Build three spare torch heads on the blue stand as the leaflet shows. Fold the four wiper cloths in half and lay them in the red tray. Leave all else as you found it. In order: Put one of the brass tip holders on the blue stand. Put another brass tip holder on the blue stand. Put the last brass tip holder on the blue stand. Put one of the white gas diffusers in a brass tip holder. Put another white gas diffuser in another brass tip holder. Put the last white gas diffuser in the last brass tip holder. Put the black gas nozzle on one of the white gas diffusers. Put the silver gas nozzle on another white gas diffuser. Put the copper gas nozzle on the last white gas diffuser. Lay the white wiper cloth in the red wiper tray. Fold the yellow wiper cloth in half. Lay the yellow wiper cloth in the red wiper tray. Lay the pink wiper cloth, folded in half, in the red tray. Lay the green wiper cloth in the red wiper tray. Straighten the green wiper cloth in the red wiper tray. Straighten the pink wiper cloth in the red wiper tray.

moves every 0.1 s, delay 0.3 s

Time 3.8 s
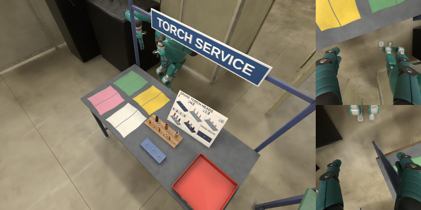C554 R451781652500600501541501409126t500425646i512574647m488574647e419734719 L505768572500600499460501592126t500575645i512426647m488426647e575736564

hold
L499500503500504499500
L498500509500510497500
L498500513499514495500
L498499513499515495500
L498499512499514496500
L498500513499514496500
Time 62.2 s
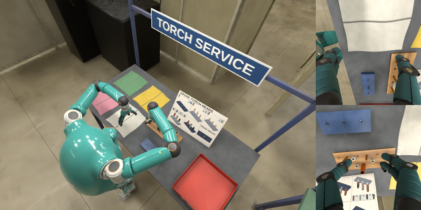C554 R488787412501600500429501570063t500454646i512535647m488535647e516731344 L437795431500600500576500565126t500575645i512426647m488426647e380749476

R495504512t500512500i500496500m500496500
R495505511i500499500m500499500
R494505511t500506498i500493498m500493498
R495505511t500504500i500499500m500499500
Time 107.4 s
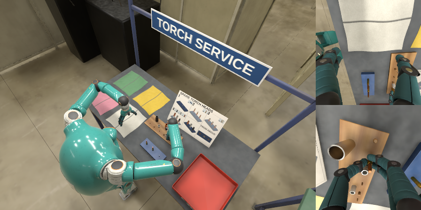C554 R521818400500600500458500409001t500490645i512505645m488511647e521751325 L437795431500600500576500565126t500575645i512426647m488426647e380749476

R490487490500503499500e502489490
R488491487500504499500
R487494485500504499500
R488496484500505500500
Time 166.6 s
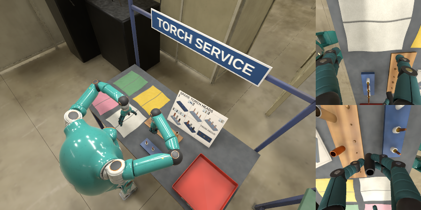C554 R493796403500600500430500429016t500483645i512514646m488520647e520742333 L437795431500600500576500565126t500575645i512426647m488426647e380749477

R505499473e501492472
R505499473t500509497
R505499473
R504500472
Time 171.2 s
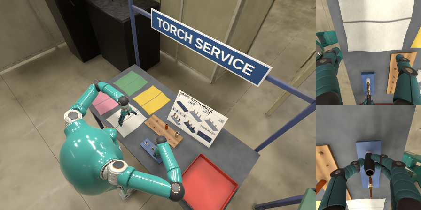C554 R499811363497600502430499429016t500483645i512513645m488520647e518740290 L437795431500600500576500565126t500575645i512426647m488426647e380749476

hold
hold
R500502500
R500505500
R500506500
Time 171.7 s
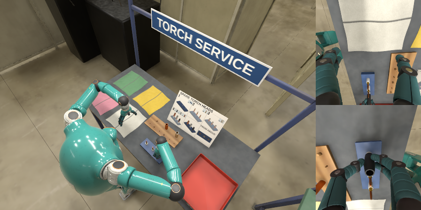C554 R499812363497600502430499429016t500483645i512513645m488520647e518740290 L437795431500600500576500565126t500575645i512426647m488426647e380749476

R500505500
R500505500
R500505500
R500505500
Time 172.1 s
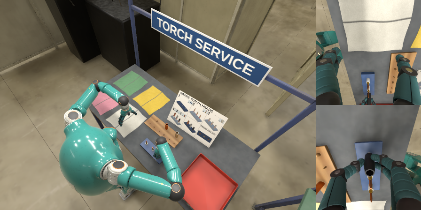C554 R499814363497600502430499429016t500483645i512513645m488520647e518741290 L437795431500600500576500565126t500575645i512426647m488426647e380749476

R500504500
R500504500
R500505500
hold
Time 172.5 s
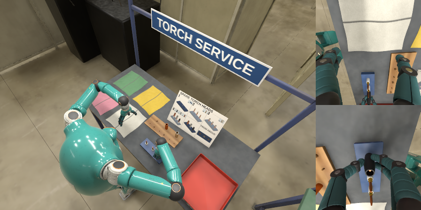C554 R499816363497600502430499429016t500484645i512514645m488520647e518742291 L437795430500600500576500565126t500575645i512426647m488426647e380749476

Rt500508497m500489496
Ri500496499
hold
R500503500
R500504500
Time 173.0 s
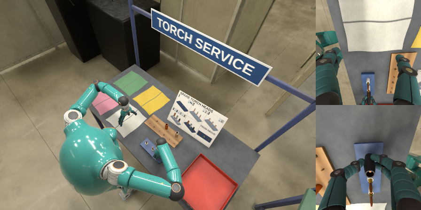C554 R499816363497600502430499429015t500484645i512513645m488520646e518743291 L437795430500600500576500565126t500575645i512426647m488426647e380749476

R500505500
R500505500
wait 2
R500501500
R500498500
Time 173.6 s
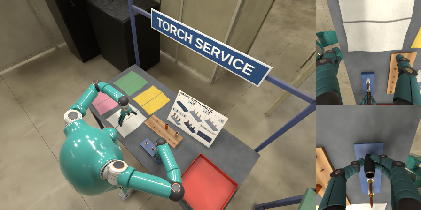C554 R499817363497600502430499429015t500484645i512513645m488520646e518743291 L437795430500600500576500565126t500575645i512426647m488426647e380749476

R500496500
R500496500
R500497500
hold
hold
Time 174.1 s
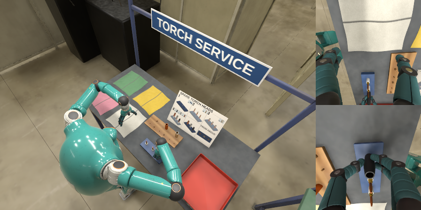C554 R499816363497600502430499429015t500484645i512513645m488519646e518742291 L437795431500600500576500565126t500575645i512426647m488426647e380749477

hold
R500502500
R500504500t500507498i500498500m500492498
R499504500t500502499i500499499m500497499
Rt500499500i500501500m500501500
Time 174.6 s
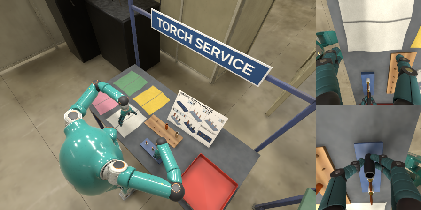C554 R500815363497600502430499429015t500484645i512513645m488519646e518742291 L437795431500600500576500565126t500575645i512426647m488426647e380749476

Rt500498500i500502500m500502500
Rt500497500i500504500m500503500
Rt500496500i500505500m500504500
Rt500492500i500509501m500506500
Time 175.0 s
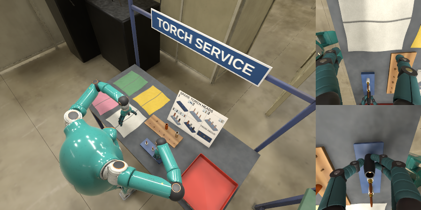C554 R499816363497600502430499429018t500482645i512513645m488521647e518743291 L437795431500600500576500565126t500575645i512426647m488426647e380749476

Ri500509501m500503500
Ri500507501
hold
hold
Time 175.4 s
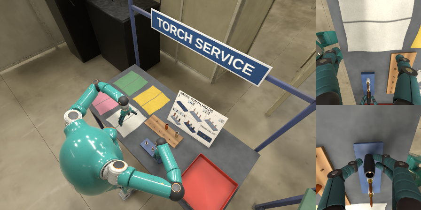C554 R499817363497600502430499429032t500475646i512522646m488526647e518743291 L437795431500600500576500565126t500575645i512426647m488426647e380749476

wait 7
R500488500
R500477500e499485497
R500472500e498483498
R500473500
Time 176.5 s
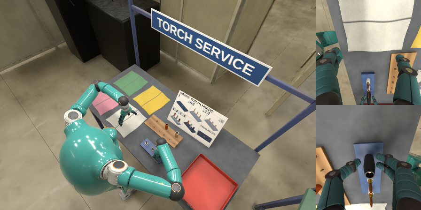C554 R499816363496600501430499429035t500473646i512525646m488526647e518742290 L437795431500600500576500565126t500575645i512426647m488426647e380749476

R503476504
R507481508499500499500
R512487514
R515493519
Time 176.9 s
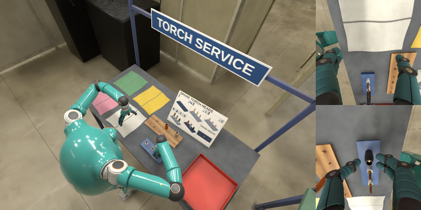C554 R499805363497600502430499429036t500473646i512525646m488526647e518736290 L437795431500600500576500565126t500575645i512426647m488426647e380749477

R516497521499500499500
R517498521
R517499520500500499500
R517499520500500498500
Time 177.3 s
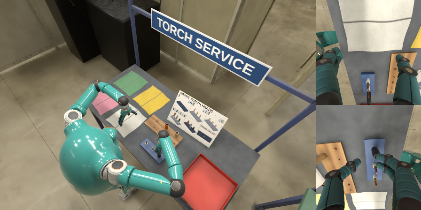C554 R504799369498600501430499429036t500473646i512525646m488526647e519736295 L437795431500600500576500565126t500575645i512426647m488426647e380749477

R517499521
R518500521
R518501520
R517501520e501501519
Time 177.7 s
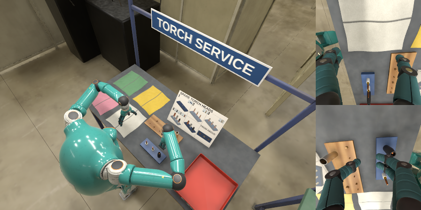C554 R512799378500600500430500429036t500473646i512525646m488526647e521739303 L437795430500600500576500565126t500575645i512426647m488426647e380749477

R517501520
R518501520
R518501520500500500500
R517501520
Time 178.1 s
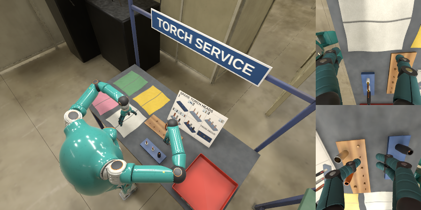C554 R520799387500600500430500429036t500473646i512525646m488526647e522741312 L437795431500600500576500565126t500575645i512426647m488426647e380749477

R517502520
R517503521
R516505521
R515507518
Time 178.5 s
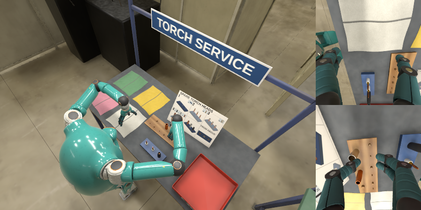C554 R528799396500600500430500429036t500473646i512525646m488526647e522742321 L437795431500600500576500565126t500575645i512426647m488426647e380749476

R509505511
hold
R500500500
hold
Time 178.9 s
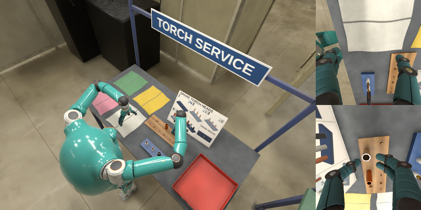C554 R535802405500600499430499429036t500473646i512525646m488526647e521745332 L437795431500600500576500565126t500575645i512426647m488426647e380749476

R500501500
R500505499
R500510499
R500512499
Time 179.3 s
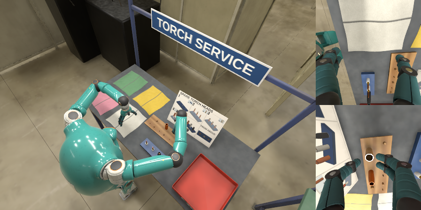C554 R535802406500600500430500429036t500473646i512525646m488526647e521745332 L437795430500600500576500565126t500575645i512426647m488426647e380749476

R500512500
R500512500
R500512500
R500512500
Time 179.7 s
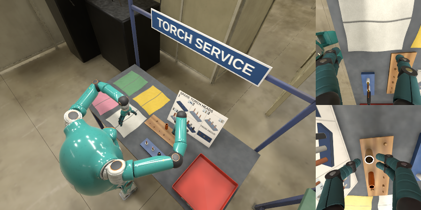C554 R536805405500600500430500429036t500473646i512525646m488526647e521746332 L437795430500600500576500565126t500575645i512426647m488426647e380749476

R500512500
R501512500e500502500
R501512500
R500512500
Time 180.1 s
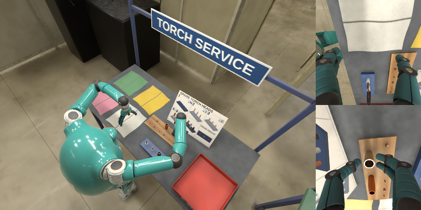C554 R535811405500600500430500429036t500473646i512525646m488526647e520749332 L437795431500600500576500565126t500575645i512426647m488426647e380749476

R500512500
R500507499
hold
hold
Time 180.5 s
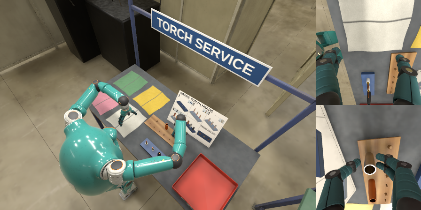C554 R536816406500600500430500429036t500473646i512525646m488526647e520751332 L437795431500600500576500565126t500575645i512426647m488426647e380749477

hold
Rt500504500i500497500m500496500
Rt500508500i500493501m500492500
Rt500504499i500498500m500497499
Rt500503500i500498500m500497500
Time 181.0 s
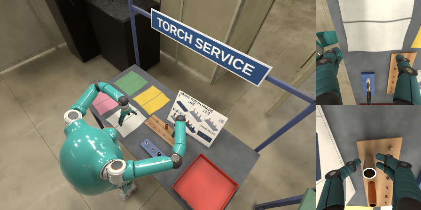C554 R536818405500600500430500429036t500473646i512525646m488526647e520752332 L437795431500600500576500565126t500575645i512426647m488426647e380749477

Rt500505500i500495500m500495500
Rt500504500i500495500m500496500
Rt500504500i500495500m500500499
Rt500502499i500499499m500497499
